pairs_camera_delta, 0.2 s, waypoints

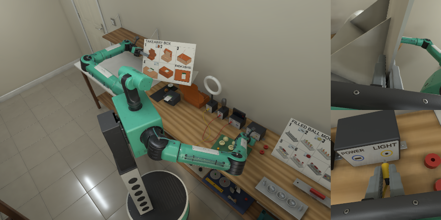R 637 206 1638, 65 3 76, 67 45 -59, 12. L -139 -429 1760, 85 46 -27, -41 22 -89, 3. Base. Camera 2247, -12 -71 -69

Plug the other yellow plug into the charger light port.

R: position x=+4 y=+9 z=+13 rotation rx=+0.1 ry=-0.4 rz=-0.3 grip=-11 | L: position x=+0 y=-1 z=+0 rotation rx=-0.4 ry=+0.3 rz=+0.0 grip=-3 | base forward=+0 left=+0 turn_left=+0.0
